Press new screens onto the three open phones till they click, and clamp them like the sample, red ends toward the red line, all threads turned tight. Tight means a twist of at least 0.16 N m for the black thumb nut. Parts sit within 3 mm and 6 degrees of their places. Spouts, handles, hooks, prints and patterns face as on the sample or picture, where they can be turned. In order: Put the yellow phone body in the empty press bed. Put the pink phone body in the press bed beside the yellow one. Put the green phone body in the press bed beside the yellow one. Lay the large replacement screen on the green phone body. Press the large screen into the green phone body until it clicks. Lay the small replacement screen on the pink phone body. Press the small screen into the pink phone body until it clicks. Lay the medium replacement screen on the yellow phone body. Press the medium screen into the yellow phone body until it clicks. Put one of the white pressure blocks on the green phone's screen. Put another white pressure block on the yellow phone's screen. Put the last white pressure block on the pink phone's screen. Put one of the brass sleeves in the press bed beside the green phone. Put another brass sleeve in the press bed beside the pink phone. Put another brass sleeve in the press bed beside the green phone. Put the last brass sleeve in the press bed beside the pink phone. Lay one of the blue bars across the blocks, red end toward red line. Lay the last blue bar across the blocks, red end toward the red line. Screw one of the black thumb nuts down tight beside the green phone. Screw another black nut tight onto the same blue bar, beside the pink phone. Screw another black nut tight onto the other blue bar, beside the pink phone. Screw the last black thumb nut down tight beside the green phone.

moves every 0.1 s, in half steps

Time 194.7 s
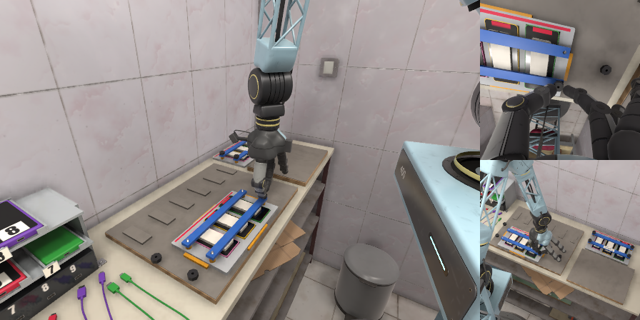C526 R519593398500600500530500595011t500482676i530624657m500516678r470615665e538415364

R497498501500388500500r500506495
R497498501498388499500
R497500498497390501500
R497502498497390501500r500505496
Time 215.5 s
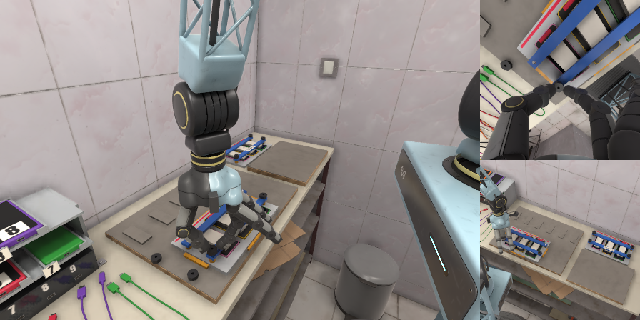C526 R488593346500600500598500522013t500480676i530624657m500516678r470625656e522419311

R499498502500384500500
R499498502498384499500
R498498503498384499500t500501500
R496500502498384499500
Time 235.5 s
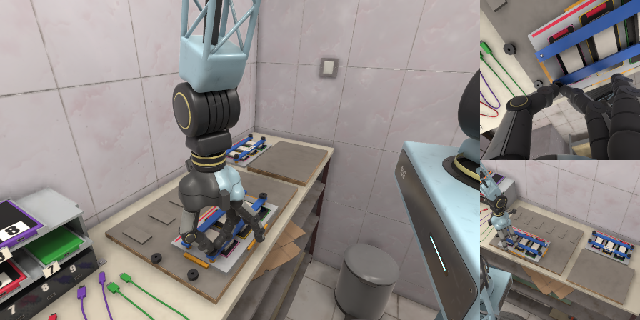C526 R488593346500600500588500547000t500487676i530601674m500510678r470594676e522418314

hold
R498500503500504500500
hold
hold
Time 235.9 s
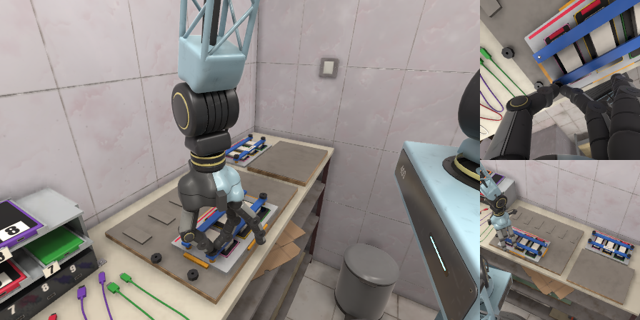C526 R488593346500600500590500544000t500487676i530601674m500510678r470594676e522419313

R500500500500500500500
hold
hold
hold
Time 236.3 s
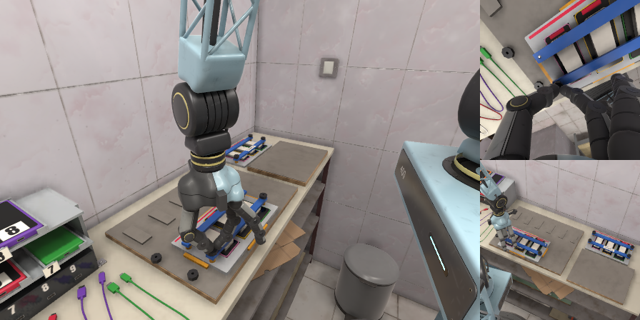C526 R488593346500600500590500544000t500487676i530601674m500510678r470594676e522419313

R499500502502500501500
Rt500518491i500504497m500473484r500506498
R498500503t500506496i500512492m500489493r500518491
R498498503500500500500t500496500i500521485m500504499r500524486
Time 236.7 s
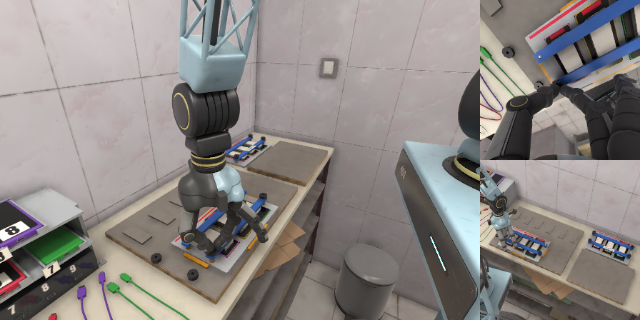C526 R488593346500600500590500545000t500487675i530607670m500510678r470604672e522419313

Rt500494500i500519486m500507500r500520487
Rt500493501i500514489m500507501r500515488
Rt500496501r500509492
Rm500502500
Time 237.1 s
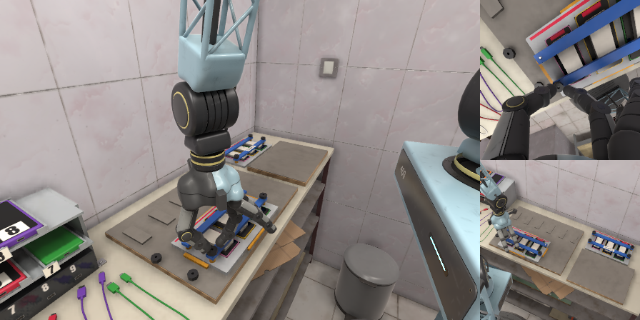C526 R488593346500600500590500545012t500482676i530624658m500516678r470623658e522418313

R499498502t500501500m500499500r500503498
R484488501
R468478500498498499500
R464482502498488499500
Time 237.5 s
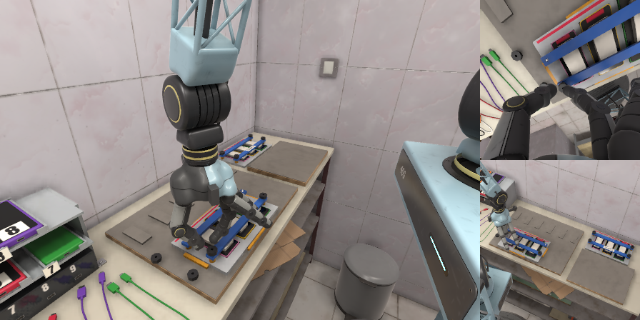C526 R485591346500600500589500545010t500482676i530624657m500515678r470625656e523418311

R469492503500476500500
R473498503500458500500
R473498501500442500500
R466498500500424500500
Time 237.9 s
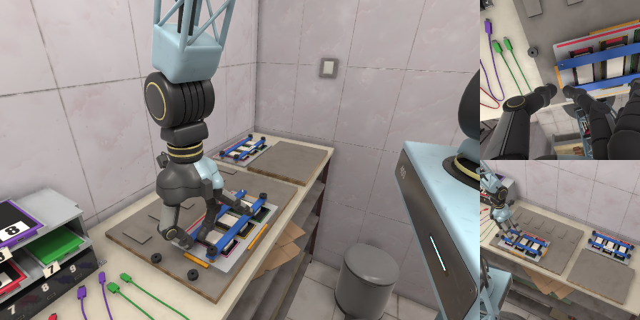C526 R479589346500600500574500568010t500482676i530624657m500515678r470625657e522419312

R460500501499412502500
R457500502499406502500
R456500504500404500500
R454500502500404500500
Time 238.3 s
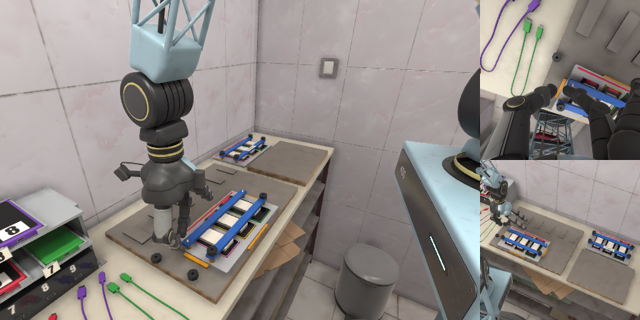C526 R469589347500600501508499600010t500482676i530624657m500515678r470625657e520420320

R457500502497406501500
R464500502497416501500
R469502503499430502500
R476502500499448502500
